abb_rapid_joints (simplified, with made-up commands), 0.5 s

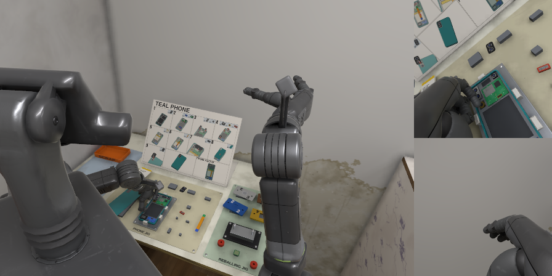R joints 61 -6 -19 124 15 -86 100, 455 29 592, 38 92 0, 92 -38 10, 96, tips 15 -12 123, 21 106 124, 4 106 125, -13 107 122, -28 104 102. L joints -16 46 4 123 24 -79 50, 327 390 23, -11 -7 -99, -87 -47 13, 36, tips 15 -10 114, 15 -79 112, 6 -43 74, -10 -40 66, -21 -39 60. Torso joints 358. Base. Camera -33 -291 814, 58 62 -54, 75 -66 5
T_ROB_R: MoveAbsJ [60.6,-5.7,-19.4,123.6,14.7,-85.8,99.6], v10, fine, tool0;
T_ROB_R: g_MoveTo 96.0;
T_ROB_R: Set_thumb [14.9,-12.1,123.1];
T_ROB_R: Set_index [21.1,105.7,124.2];
T_ROB_R: Set_middle [3.9,106.3,125.3];
T_ROB_R: Set_ring [-12.5,106.7,121.6];
T_ROB_R: Set_little [-28.1,104.4,102.2];
T_ROB_L: MoveAbsJ [-16.4,46.3,3.9,122.9,23.6,-79.4,50.0], v10, fine, tool0;
T_ROB_L: g_MoveTo 35.8;
T_ROB_L: Set_thumb [15.0,-10.3,113.5];
T_ROB_L: Set_index [15.4,-78.7,112.1];
T_ROB_L: Set_middle [6.5,-43.5,74.3];
T_ROB_L: Set_ring [-10.3,-40.0,66.1];
T_ROB_L: Set_little [-21.4,-38.6,59.9];
Set_torso [358.1];
Set_base [0.0,0.0,0.0];

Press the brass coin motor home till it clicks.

T_ROB_R: MoveAbsJ [60.8,-5.8,-19.4,123.4,14.7,-85.7,99.6], v10, fine, tool0;
T_ROB_R: Set_thumb [14.9,-12.0,123.1];
T_ROB_R: Set_index [21.1,105.6,124.2];
T_ROB_R: Set_ring [-12.6,106.7,121.6];
T_ROB_L: MoveAbsJ [-15.9,47.1,3.2,122.4,26.3,-80.6,48.6], v20, fine, tool0;
T_ROB_L: g_MoveTo 24.5;
T_ROB_L: Set_thumb [17.1,-22.4,106.5];
T_ROB_L: Set_index [17.2,-71.1,108.5];
T_ROB_L: Set_middle [6.5,-43.5,74.4];
T_ROB_L: Set_ring [-10.3,-40.0,66.2];
T_ROB_L: Set_little [-21.0,-38.6,59.9];
